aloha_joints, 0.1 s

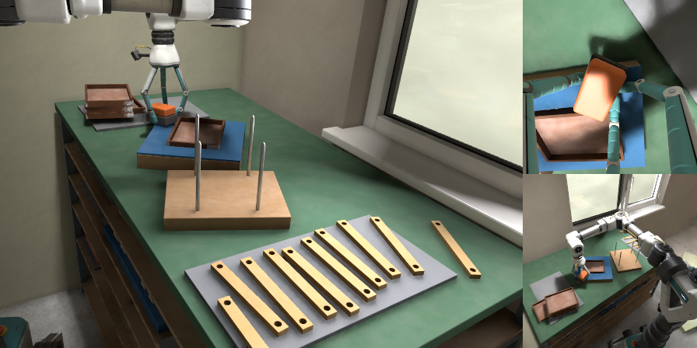R joints 100 84 -106 101 -93 85 -114, 417 -469 858, -7 -6 -100, 65 -76 0, 37, tips 0 -46 198, 13 9 196, -4 11 195. Torso joints 326. Base. Camera -809 -496 1290, 88 -18 -44, -17 -98 8
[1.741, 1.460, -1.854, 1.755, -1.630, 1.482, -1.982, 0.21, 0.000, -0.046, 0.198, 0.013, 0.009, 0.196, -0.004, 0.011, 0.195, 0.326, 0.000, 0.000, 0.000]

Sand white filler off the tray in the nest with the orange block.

[1.735, 1.429, -1.844, 1.711, -1.621, 1.485, -1.996, 0.12, 0.000, -0.003, 0.188, 0.011, -0.013, 0.191, -0.009, -0.017, 0.191, 0.326, 0.000, 0.000, -0.001]
